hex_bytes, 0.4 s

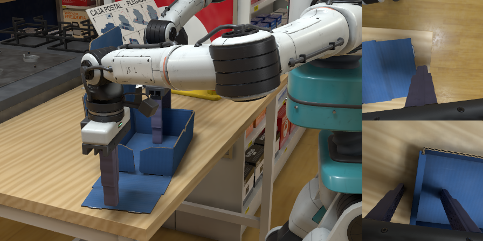R -54 519 1253, -1 100 -2, -21 -2 -98, 79. L -135 496 873, 0 100 0, -22 0 -98, 0. Base. Camera 533, 0 36 93, 100 1 0

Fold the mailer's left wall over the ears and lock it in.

8008008008008008006027FE7D092E800800800FFF800800800
